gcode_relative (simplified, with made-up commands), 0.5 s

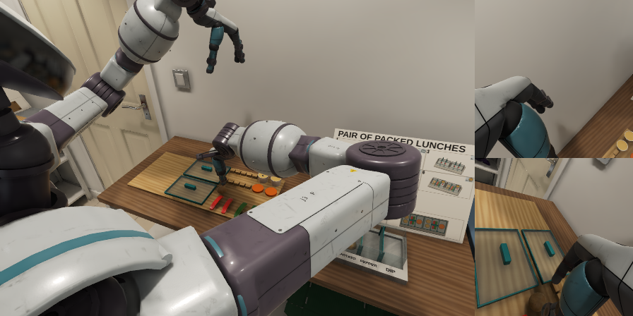R 617 216 87, 1 0 -100, 52 85 0, 21, tips 21 29 153, 22 87 155, 8 55 93. L 719 241 487, 0 0 -100, -100 0 0, 119, tips 22 14 152, 30 -130 154, 6 -130 154. Base. Camera 88 -388 716, 59 57 -57, 66 -75 -6

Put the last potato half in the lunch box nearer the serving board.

T1 G91 G1 X-0.3 Y3.8 Z-22.1 A-0.2 B0.4 C0.7 S21.3
